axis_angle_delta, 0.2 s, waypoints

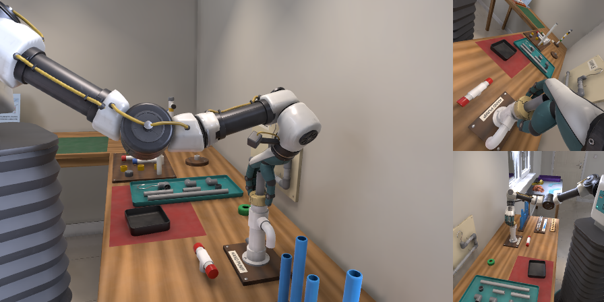R 499 -441 990, 0 0 -100, 26 97 0, 52, tips 15 13 124, 21 82 125, 3 80 126, -13 74 122, -27 76 110. Base. Camera -121 -944 1313, 68 69 -26, 72 -69 3

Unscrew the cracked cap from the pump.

position: -0.2 0.0 0.0; rotation: 0.01 0.01 -1.00 21.1; gripper: 6.5; thumb: 0.0 -0.7 0.0; index: 0.0 0.6 0.0; middle: 0.0 0.7 0.0; ring: 0.0 1.2 0.0; little: 0.0 1.0 0.0
base: 0.0 0.0 0.0
